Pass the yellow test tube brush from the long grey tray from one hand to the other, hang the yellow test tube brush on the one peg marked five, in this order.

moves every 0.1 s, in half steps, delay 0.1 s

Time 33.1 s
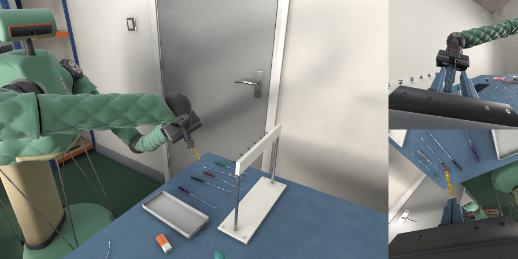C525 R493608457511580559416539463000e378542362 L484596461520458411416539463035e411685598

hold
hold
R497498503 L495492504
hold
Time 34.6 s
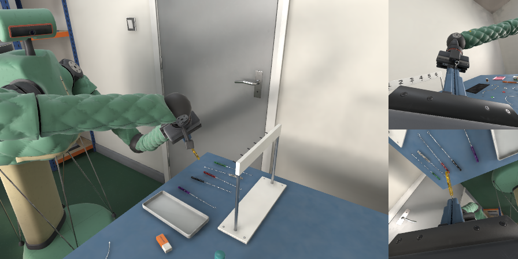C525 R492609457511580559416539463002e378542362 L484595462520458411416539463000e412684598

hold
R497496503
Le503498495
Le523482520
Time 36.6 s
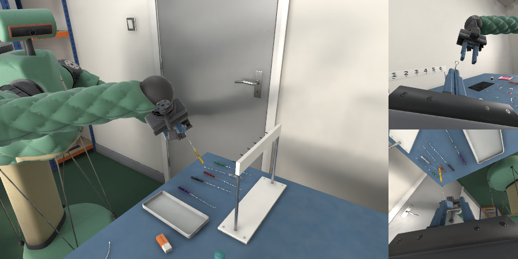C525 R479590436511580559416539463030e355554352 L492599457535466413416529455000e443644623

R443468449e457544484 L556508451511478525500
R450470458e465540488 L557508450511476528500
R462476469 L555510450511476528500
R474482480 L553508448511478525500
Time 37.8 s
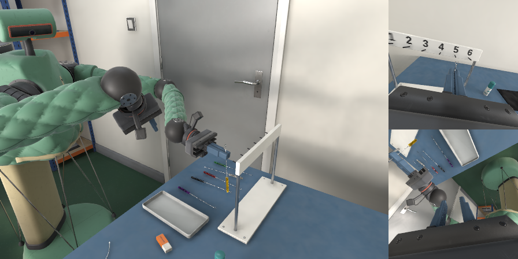C525 R466583423511580559416539463030e344566348 L527606425578514439438501422000e458596582

L506498492502496506500
hold
hold
R497496503
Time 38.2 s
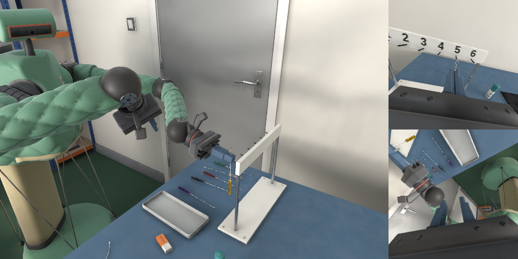C525 R466583423511580559416539463030e344566348 L528607423579518441440500420000e458595580

L502498499
L511500491
L517502486
L515502487
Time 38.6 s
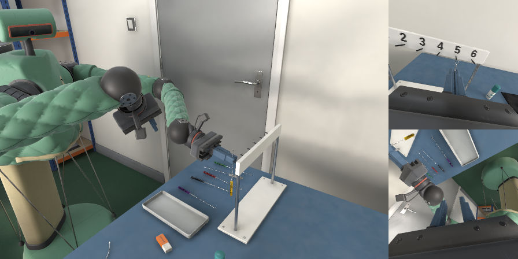C525 R466583423511580559416539463030e344566348 L531608421579518441440500420000e457595577

L512500492
L509498495
L503498497
L500498500
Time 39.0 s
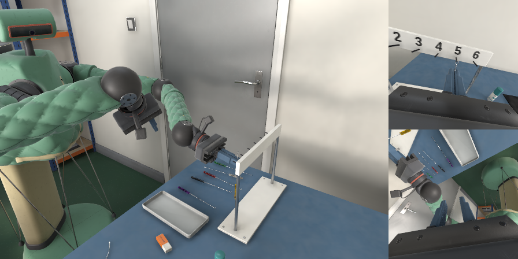C525 R466583423511580559416539463030e344566348 L533608419579518441440500420000e457595574

hold
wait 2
L500496500
L503496497
L505496496
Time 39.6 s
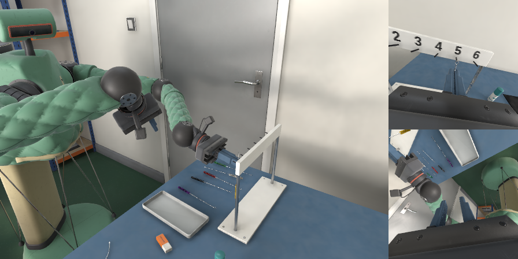C525 R466583423511580559416539463030e344566348 L534609419579518441440500420000e457595574

L505498496
L506498498
L506498498
L506498498
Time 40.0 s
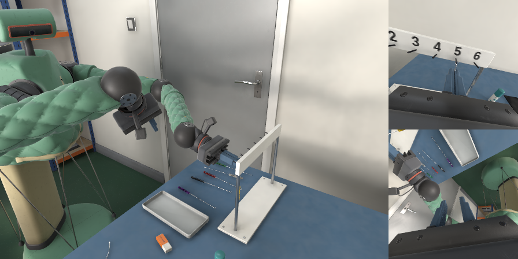C525 R466583423511580559416539463030e344566348 L536609417579518441440500420000e456595572

L505498496
L505498496
L505500496
L503498497
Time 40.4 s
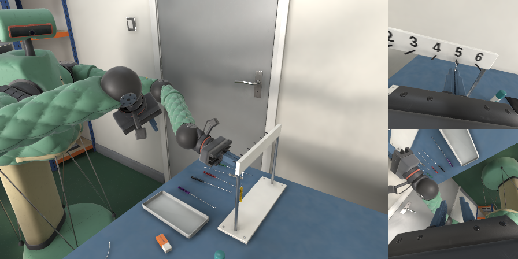C525 R466583423511580559416539463030e344566348 L537609416579518441440500420000e456595570

hold
hold
hold
L497496503499500498530
hold
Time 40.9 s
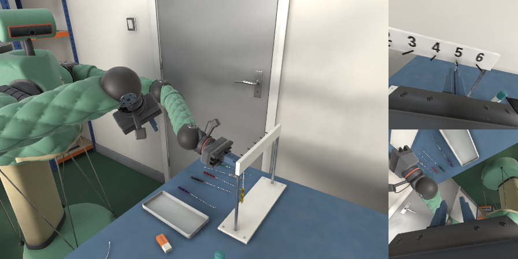C525 R466583423511580559416539463030e344566348 L538609416579518441440500420000e456596570

L497498503500500500500
hold
L491494508
L475490519
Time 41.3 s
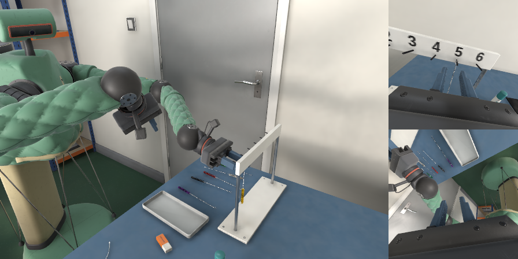C525 R466583423511580559416539463030e344566348 L538610416579518441440500420031e456596570

L457486532
L446484542
L443484544
L445484543
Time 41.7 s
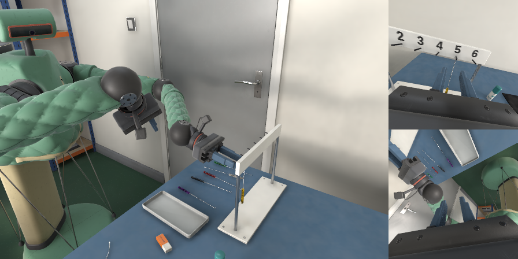C525 R466583423511580559416539463030e344566348 L528607423579517441440500420031e458596581

L452486536
L461490528
L475492519
L485494510
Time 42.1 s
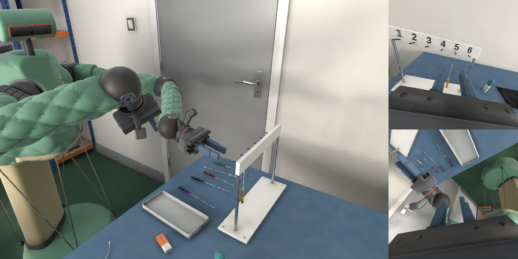C525 R466583423511580559416539463030e344566348 L519605430579517441440500420031e459595589

hold
hold
hold
hold
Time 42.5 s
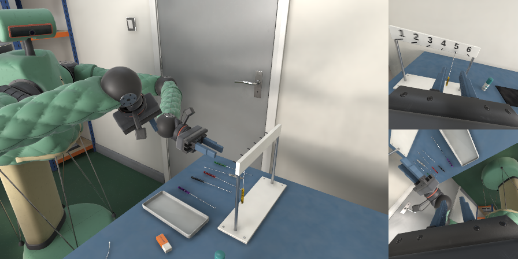C525 R466583423511580559416539463030e344566348 L518605431579518441440500420031e459595589

hold
hold
hold
hold
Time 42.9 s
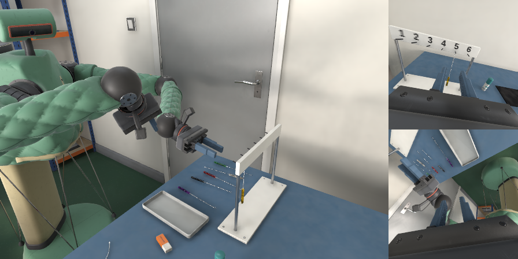C525 R466583423511580559416539463030e344566348 L518605431579518441440500420031e459595589

hold
